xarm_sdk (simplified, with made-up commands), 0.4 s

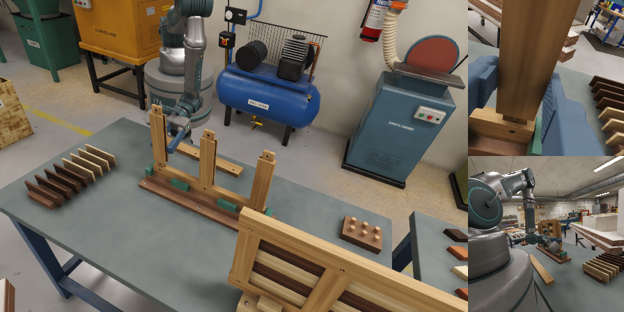R 513 217 940, 97 -3 -25, -3 -100 0, 49. Base. Camera 1137 716 1535, -74 -24 -63, -39 92 10
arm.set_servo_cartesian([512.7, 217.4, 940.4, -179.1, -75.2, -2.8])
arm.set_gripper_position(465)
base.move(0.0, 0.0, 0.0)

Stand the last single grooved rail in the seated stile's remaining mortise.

arm.set_servo_cartesian([512.8, 216.8, 930.0, -179.0, -75.3, -2.9])
arm.set_gripper_position(381)
base.move(0.2, -0.3, 0.0)
